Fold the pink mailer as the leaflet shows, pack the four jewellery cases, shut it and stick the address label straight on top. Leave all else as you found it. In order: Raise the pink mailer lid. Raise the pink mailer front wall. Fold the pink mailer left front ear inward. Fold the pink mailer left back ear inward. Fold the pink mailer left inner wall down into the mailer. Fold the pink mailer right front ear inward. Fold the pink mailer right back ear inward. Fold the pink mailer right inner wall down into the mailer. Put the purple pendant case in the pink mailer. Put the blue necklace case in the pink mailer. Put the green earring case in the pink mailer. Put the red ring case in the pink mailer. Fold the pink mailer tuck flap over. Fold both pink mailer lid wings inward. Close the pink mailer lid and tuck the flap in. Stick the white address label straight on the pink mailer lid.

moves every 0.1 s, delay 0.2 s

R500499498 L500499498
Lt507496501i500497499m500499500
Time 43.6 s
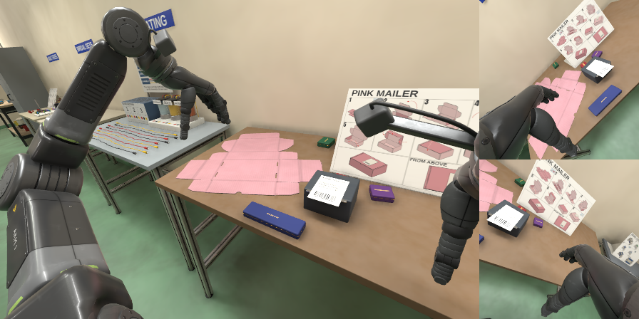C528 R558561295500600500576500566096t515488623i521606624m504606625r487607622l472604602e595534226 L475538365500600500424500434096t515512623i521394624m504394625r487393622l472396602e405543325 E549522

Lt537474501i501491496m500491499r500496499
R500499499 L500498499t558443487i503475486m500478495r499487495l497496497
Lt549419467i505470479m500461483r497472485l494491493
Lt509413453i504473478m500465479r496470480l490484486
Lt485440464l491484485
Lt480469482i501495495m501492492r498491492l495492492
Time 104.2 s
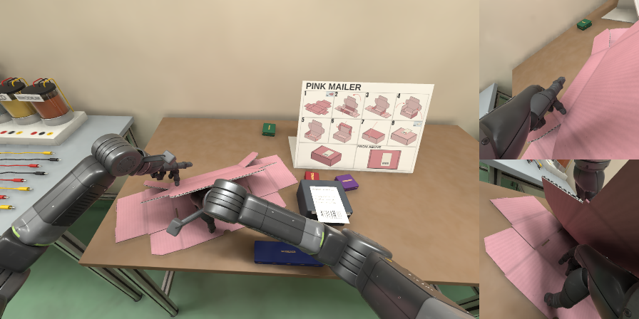C544 R474634328500600501444499583045t517505624i515586625m506544573r490541564l479539558e561613292 L448624351513599490487492401000t565404580i523444626m505433602r491467567l478467562e389601276 E500542

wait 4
L506518492493503501500
L505512495492503500500
L504507500
L502501503493502500500
L500497508490500497500
L497494512486499493500
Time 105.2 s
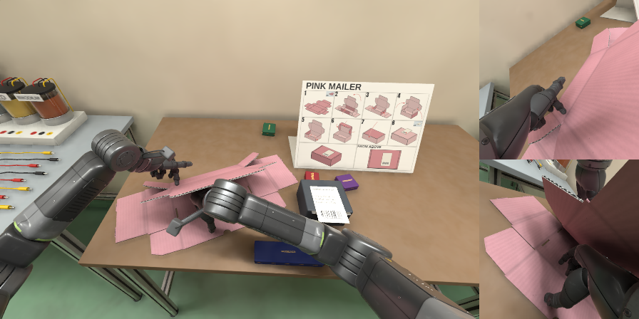C544 R474633328499600501444499583045t517505624i515586625m506544573r490541564l479539558e561613292 L448623351514598485486487402000t565404580i523444626m505433602r491467567l478467562e390600277 E500542

L496493513486498491500
L495494511488498492500
L496495509490497493500
L496496509491497494500
L496498509491496494500
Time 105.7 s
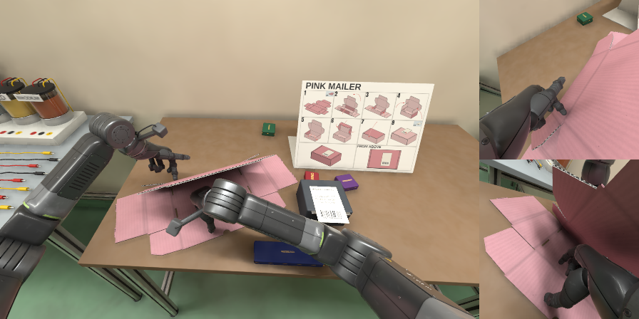C544 R474633328499600501444499583045t517505624i515586625m506544573r490541564l479539558e561613291 L446621354524592468486471405000t565404580i523446626m505433602r491467567l478467562e394597284 E500542

L495498510491496494500
L496499509491496494500
L495498510491495494500
L494499512489493492500
L492500516488492490500
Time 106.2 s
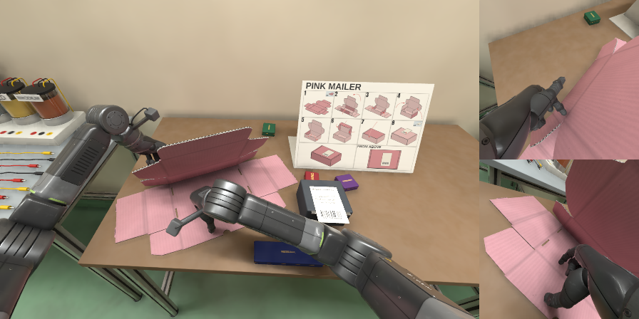C544 R474634328499600501444499583045t517505624i515586625m506544573r490541564l479539558e561613291 L444619358537582455488457411000t565404580i523447626m505433602r491467567l478467562e397595289 E500542

L491502517488491489500
L491503518490492489500
L491505516493492490500
L492506515495493491500
L493506513498494493500
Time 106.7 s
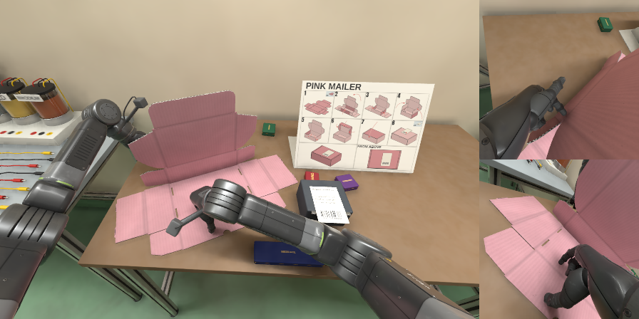C544 R474634328499600501444499583045t517505624i515586625m506544573r490541564l479539558e561613291 L441619364554566448490443418000t565404580i523447626m505433602r491467567l478467562e402592295 E500542

L495506511499496494500
L497505507
hold
hold
hold
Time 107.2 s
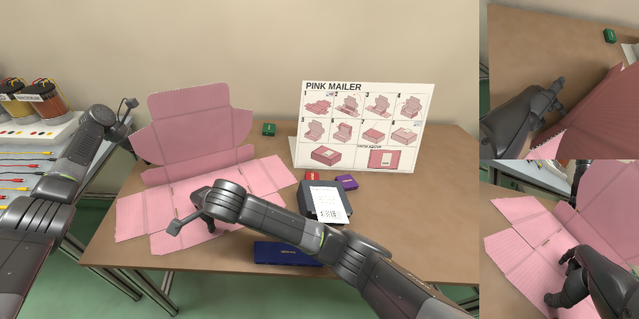C544 R474633328499600501444499583045t517505624i515586625m506544573r490541564l479539558e561613291 L438621370566556450490440420000t565404580i523447626m505433602r491467567l478467562e406589298 E500542

hold
Rt498499500l500500501 L480497494503501501500
Rt498497500i500506500r500500501 L460495488506502501500
Rt498495500i500508500m500500501 L446492481508503502500
Rt498493500i500510500l500500501 L449491478509504503500
Rt498493500i500509499m500500501r500500501 L453489474512506504500
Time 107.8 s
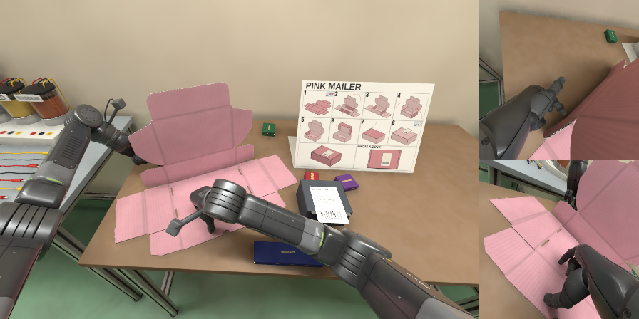C544 R474633328499600501444499583046t517504624i515586625m506544573r490541565l479539559e560613291 L428620367565559452489445417000t565404580i523447626m505433602r491467567l478467562e401590295 E500542

Rt497492500i499505499 L457488471513508505500e465500464
Rt497491500i500504500 L465487468514509506500
Rt496491499i500501500 L474486468515510507500
Rt495490499i500499501 L493488470515510507500
Rt495489498i500498500 L509490473514511507500
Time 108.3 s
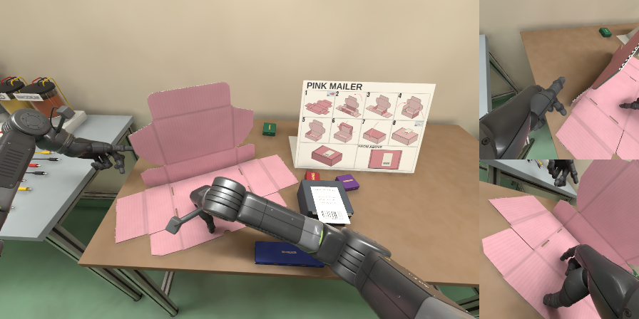C544 R474633328500600499444501583054t517502625i515599625m506544574r490541566l478539560e561612291 L406615354554574459483463409000t565404580i523447625m505433602r491467567l478467562e385590279 E500542

Rt495488498 L521491474513511507500
R506512498t496491498i500499500 L526491475514511508500
R505506499t500506501i500493502m500500499r500500499l501500499 L528492476514511507500
R504500499t500513501i500488502m500500497r500500497l501500497 L528493476513512507500
R504493499t500516501i500484502 L528493476513512507500
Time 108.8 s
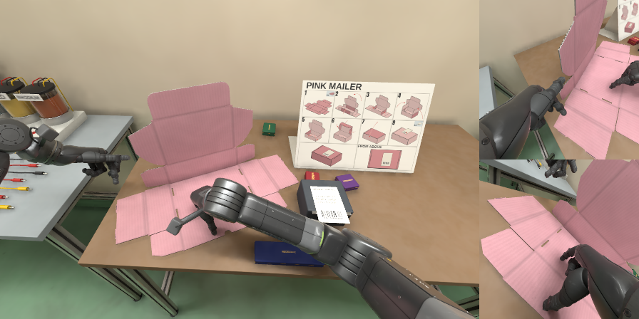C544 R474634328500600500444500583061t515495625i515598625m506544574r490541566l478539560e561613291 L411611341536589472469483406000t565404580i523447625m505433602r491467567l478467562e376591262 E500542

R503489500t501518501i501482502m500500497r500500497l501500497 L526492477513511507500
R501489500t500508500i500491500m500500497r500500497l501501497 L518495484509507504500
R500494500t500487499i500513498m500500504r500500502l500500502
Rr500499503l500499503 L501499499500500500500
Rm500500504
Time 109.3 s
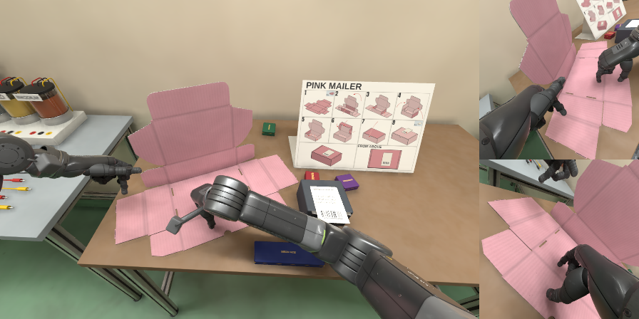C544 R475631327500600501444499583033t516513626i516580627m506544570r490541562l479539556e561612292 L421608332523596485455497411000t565404580i523447625m505433602r491467567l478467562e371591251 E500542

Rr500500502l500500502
hold
hold
R502499500
hold
hold
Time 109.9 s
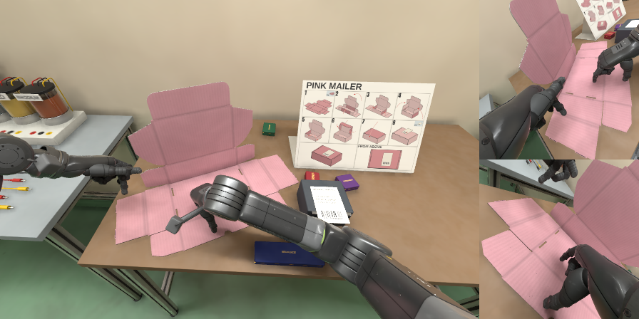C544 R475630327500600501444499583057t515498625i515596625m506543574r490540566l478539560e561612292 L421608332523596485455497411000t565404580i523447625m505433602r491467567l478467562e371591251 E500542

hold
Lt502503501i501498500
Lt511520513i502485503m500496506
Lt507551532i502467504m500485516r500498500l500499500
Lt480578541i501461500m501472520r499495500l501497499
Lt443585530i499464495m501471514r499494499l502496500
Lt450559512m501477507r500495499l501496500
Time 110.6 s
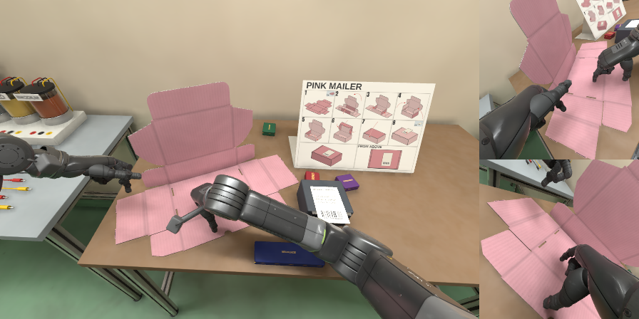C544 R475630328500600501444499583057t515498625i515596625m506543574r490540566l478539560e561612292 L421608332523596485455497411000t575425594i525430629m505427610r491467567l478467562e371591251 E500542

Lt467531499m500488502r500498500l500497499
Lt487512497r500499500
Ll500499499
Li500496499
hold
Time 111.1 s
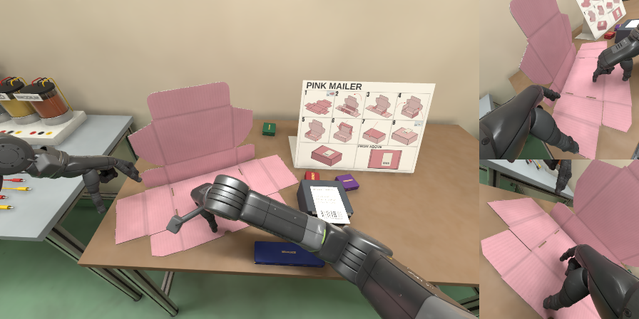C544 R475630328500600501444499583057t515498625i515596625m506543574r490540566l478539560e561612292 L421609332523596485455497411096t520509624i524398626m506395625r490460566l478462561e372591251 E500542

R505500499t500504500i500494500 L511503502502504502500t499496501i500502500m500505500
R513501498501501501500t500507498i500488491 L529509506504510504500t500490503i499506502m500506501r500500499l501500499
R519502497502501502500t500510492i500487488 L544513510506514506500t500499500i500503500m500502500r500499500
R522503497503501502500t500511486i501489484 L550514512507516506500t500499500m500501500
R522502497t501510484i500497492 L549515512508516506500r500500501
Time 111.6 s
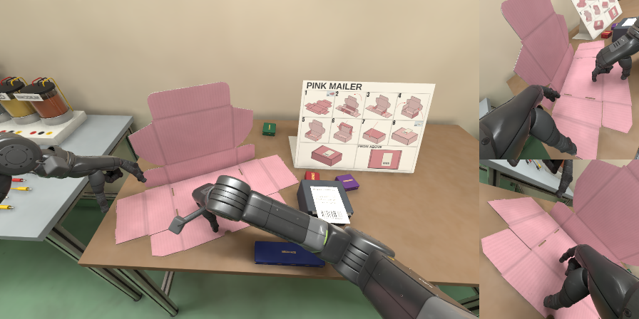C544 R476631327500600501444499583053t515500625i515592625m506543574r490540566l478539560e563612291 L424610332521597486452497412096t515510624i524398625m506397625r490460566l478461560e374593254 E500542

R521502496502501501500t500505491i500498495 L548515512508516506500
R520502496502501501500t499502498i499499500 L548515512508516507500
R521503496502501502500t500505500i501494499m500500498r500500498l500501498 L549516511508516507500
R522502497502501502500t500502499i500499499m500500499r500500499l501500500 L543519515507513505500
R522502497503501502500t501506498i501496498m500500498r500500498l501500498e523499490 L534525522505509503500
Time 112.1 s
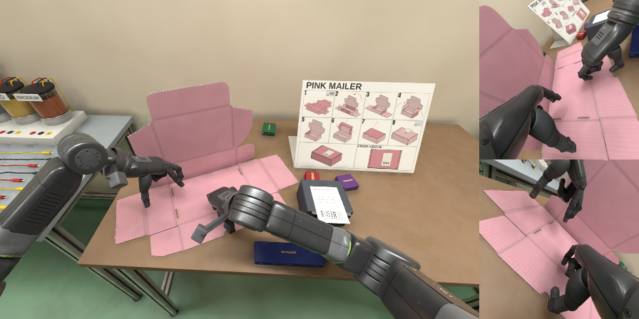C544 R487632326497600506446494584031t516515609i516578609m506543574r490540566l478539560e574615286 L449618339506600494428501430091t515507624i523403627m506399625r490460566l479461559e386601269 E500542

R521502496503501501500t500498498i500503499m500500501r500500501l500500501e523498490 L521528522
R521502496502501501500t500498499l500500501 L511525514
R516501497501501501500 L503519505
R509500497 L501514500
L500510499
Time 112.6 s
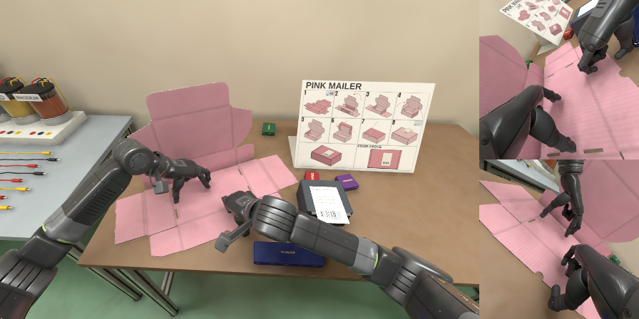C544 R496633325495599510448489584026t516518607i516576607m506543573r490540565l479539559e585615281 L462629348501600500419501441091t515507624i524403627m506399625r490460566l479461559e397607277 E500542

L500509499
L500510499i500494497
L499510499i500493497m500499500
L499510499i500492496
Li501492496m501498501
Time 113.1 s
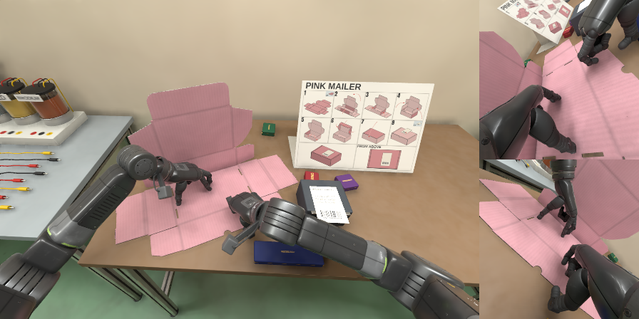C544 R499634324494599510448488585029t516516607i516578607m506543574r490540566l479539560e587615280 L463634349502600502420502440091t515508624i523404627m506400625r490460566l479461559e397608277 E500542

R500500501 Li501495496m501497501
Lt500498501i501500500
Li500503502
R500500502 Lt499498501m500496501
R499501503
